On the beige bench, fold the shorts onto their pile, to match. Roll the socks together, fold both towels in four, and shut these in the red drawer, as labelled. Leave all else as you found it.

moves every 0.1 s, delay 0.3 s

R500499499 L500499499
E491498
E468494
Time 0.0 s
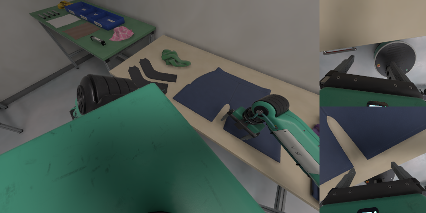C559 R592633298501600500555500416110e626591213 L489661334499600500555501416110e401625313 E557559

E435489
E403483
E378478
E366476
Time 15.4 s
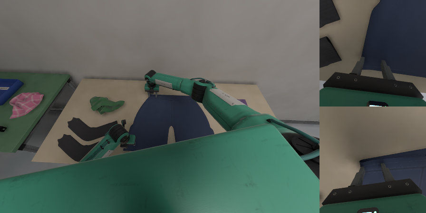C558 R484685396500600500600500495050e553603338 L449685294500600500600500495050e389643225 E489557

R501500499 L500501499
R501502499 L500502499
R500502499 L501502499
R500502499 L501502499
R501502499 L501502499
R501502499 L501501500
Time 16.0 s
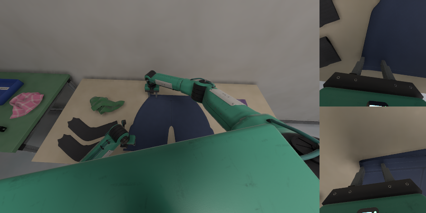C558 R484685396500600500600500495050e553603338 L448685294500600500600500495050e388643225 E489557

R501502499 L501501500
R501502499 L500502500
L500502499
L500502499
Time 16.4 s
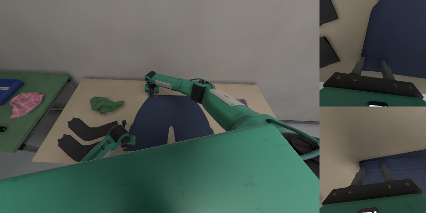C558 R484686396500600500600500495050e552604338 L449686295500600500600500495050e389643225 E489557

hold
L501500500
R501502499
hold
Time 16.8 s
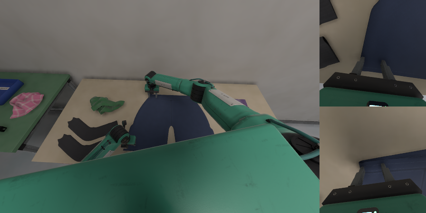C558 R484686396500600500600500495050e552604338 L449687295500600500600500495050e389643225 E489557

hold
L500500499
L500501499
L501502500
L501502500
L500502500
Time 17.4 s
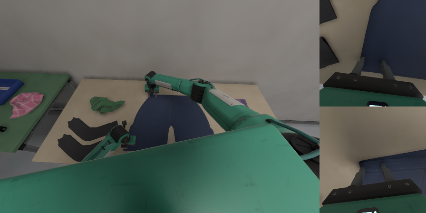C558 R484686396500600500600500495050e552604338 L449688295500600500600500495050e389643225 E489557

hold
hold
R501502499500500500494 L501502499500500500494
R503503499 L502502499
R504502499500500500493 L504502499500500499490
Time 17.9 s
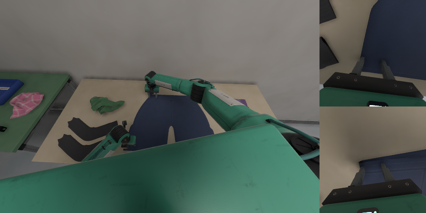C558 R484686397500600500600500495050e552604338 L449688295500600500600500495050e389643225 E489557

R505502499 L504502499
R505502499500500500494 L504502499500500500494
R506502499 L505502499
R506503499500500500493 L505502499500500500494
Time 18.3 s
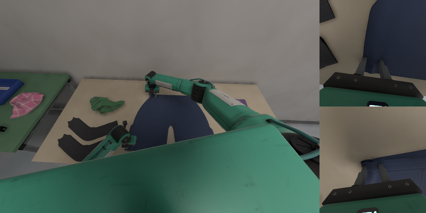C558 R485686396500600500600500495037e552604339 L449688295500600500600500495037e389643225 E489557

R506502499 L504502499
R506502499500500500494 L504501499500500500493
R506503499 L504502498
R506503499500500499493 L504502498500500500494
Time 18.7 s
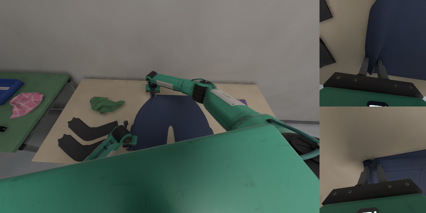C558 R486686396500600500600500495024e554604339 L451688295500600501600500496025e390644226 E489557

R506502499 L505502498
R506502499500500500495 L505502499500500500495
R506503499 L504502499
R506503499 L504502499500500500494
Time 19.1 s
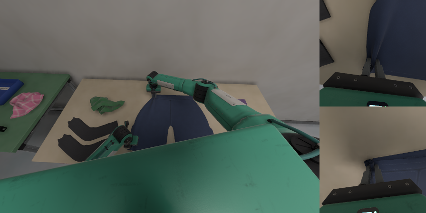C558 R487686396500600501600500495013e556604339 L452688295500600501600500496013e391644226 E489557

R506503499 L504502498500500500494
R506503499 L503502498
hold
hold
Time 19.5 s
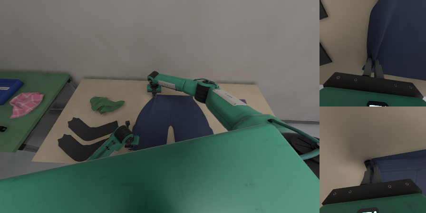C558 R489686396499600501600501496007e557604339 L454688295500600501600500496009e392645226 E489557

R503502499
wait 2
R503500499499501499500 L504494498
R504497499 L507486498499500500500
R504493499 L510478499
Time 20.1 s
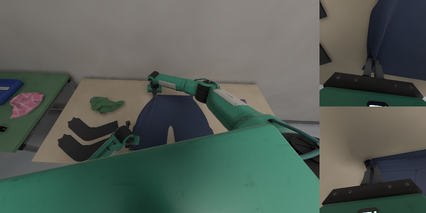C558 R489686396499600501600501496007e558604339 L454688295500600501600500496008e393645226 E489557

R505490499500500499500 L513473499
R504488499 L515472498499501500500
R504488499 L517472498
R504489500 L518472498499500500490
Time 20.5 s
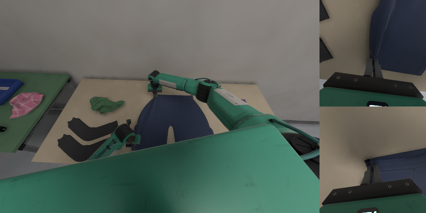C558 R490685396500600500600500495007e559603339 L457682294500600500600500496004e395646228 E489557

R504490499 L519473498e500496534
R504490499 L520474498e482484554
R504490499 L519476498e480478561
R504490499 L520477498e489477558
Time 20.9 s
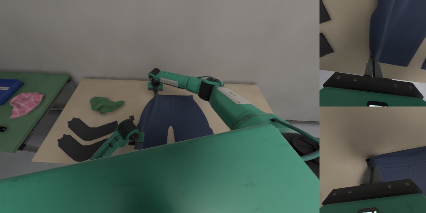C558 R492680396501600500600499495007e562601340 L465669294501600499600499495004e401649234 E489557

R505490499 L522476497e497477555
R505490499 L524477496e504478551
R506491499 L524479497e510479546
R505492499 L520483498e511483536
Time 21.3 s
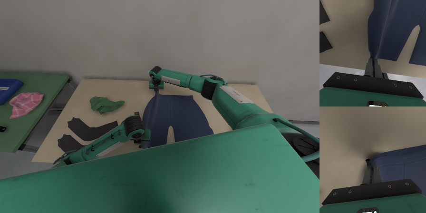C558 R493676395501600500600499495007e565600340 L474658294500600500600500495004e396641258 E489557

R503495499 L514489498499501500500e509489523
L507494498e504494512
hold
hold
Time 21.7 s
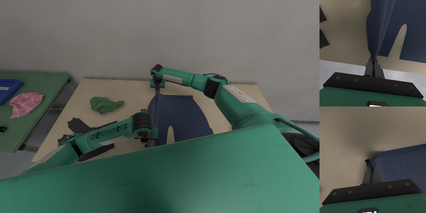C558 R495673395501600499600499495007e568598340 L483650293500600500600500495004e399632278 E489557

hold
hold
R500499499
hold
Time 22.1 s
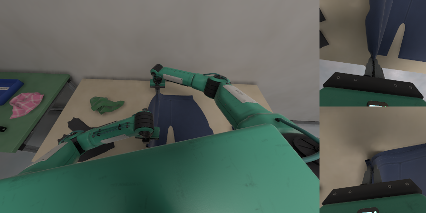C558 R495672395501600499600499495007e568598341 L484650293500600499600500495004e400631281 E489557

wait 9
B499497501
B497488502
B494476503
B491465504
B488455505
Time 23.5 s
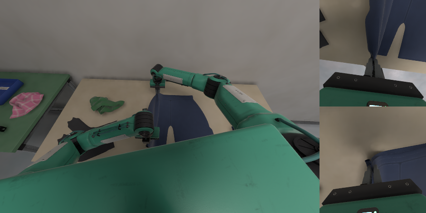C558 R496672395501600499600499495007e569598340 L485650293501600499600499495004e401631281 E489557

B486447506
B485442507
B484439507
B484441507
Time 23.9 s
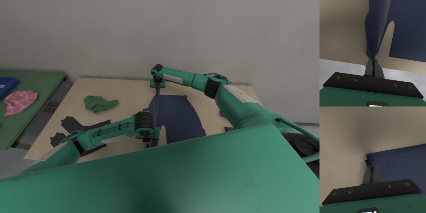C558 R496672395501600499600499495007e566598341 L485650293500600499600500495004e399631281 E489557

B485443507
B487449506
B489459504
R497499499 B492469503
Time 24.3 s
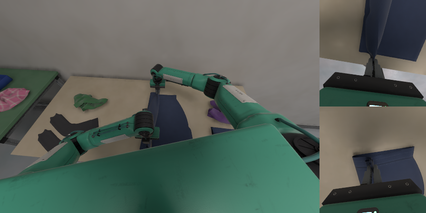C558 R495672395501600499600499495007e565598341 L484650293500600499600500495004e397631281 E489557

B495480502
hold
hold
hold
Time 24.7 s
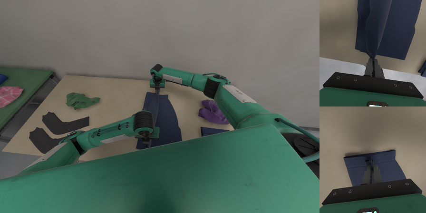C558 R494672395500600499600500495007e566598341 L483650293500600499600500495004e398631281 E489557

hold
hold
R501499499
hold
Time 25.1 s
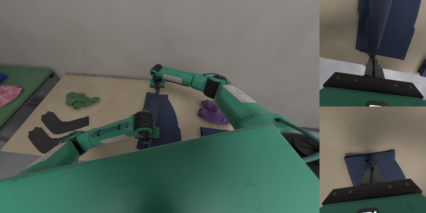C558 R495672395501600499600499495007e569598341 L484650293500600499600499495004e401631281 E489557

hold
hold
R501499498500500502500 L506502498500500501500e503494510
R503500498501501503500 L514506498500501503500e509489520
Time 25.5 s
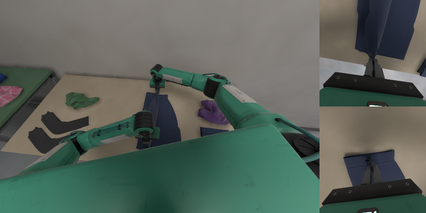C558 R495672395501600499600499495007e568598341 L484650293500600499600500495004e400631281 E489557

R505503499501501505500 L521509498501501505500e517485528
R506504499501501506500 L525512497501501506500e523482531
R506504498501502506500 L526514496501501506500e527481532
R505503498501502507500 L525515496500502506500e528480530
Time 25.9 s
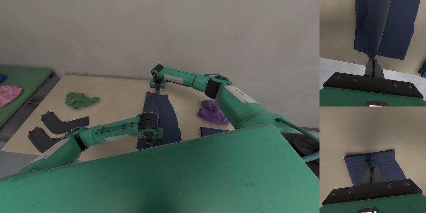C558 R496673395498600500600502494007e570599340 L488652293497600499600503494004e403629285 E489557

R504504498500501507500 L523516497500502506500e529478528
R504503499500501506500 L522516497501501506500e530477526
R504505498501502506500 L521517496501501506500e532478523
R504504498501502506500 L520518497500501506500e533478520
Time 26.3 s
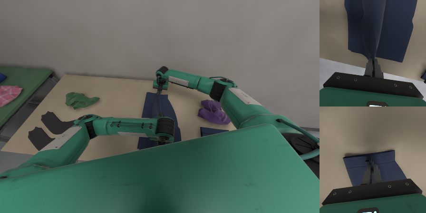C558 R498675394487599501599513492007e576601338 L499658292487599501599513492004e414621298 E489557

R504504499501501506500 L520519497500501505500e533478517
R503505498501500506500 L519520497501501505500e532487510
R504505498501500505500 L517521498501500505500e528501500
R503505498501500505500 L517522498500500504500e526508494
